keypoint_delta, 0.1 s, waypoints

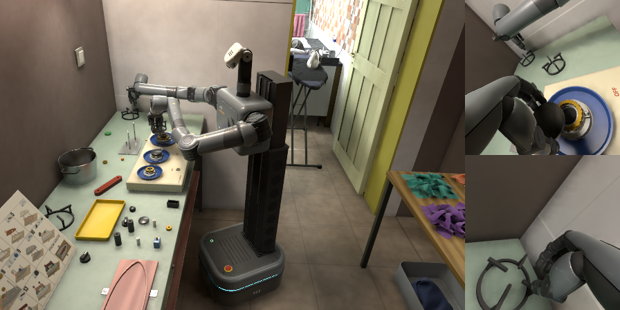R -612 848 2114, -7 99 8, -58 -10 81, 22, tips 17 27 124, 25 67 125, 6 66 125, -13 40 67. L -364 809 1647, -1 100 2, 48 2 -88, 60, tips 16 -6 123, 27 -83 125, 6 -82 124, -14 -43 57. Base. Camera 1762, 2 50 87, 100 -4 0

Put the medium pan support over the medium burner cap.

R501524500500500500500500500t500500500i500500500m500500500r500500501 L516513521494501512508501488t501482499i500508500m500509498r500500500
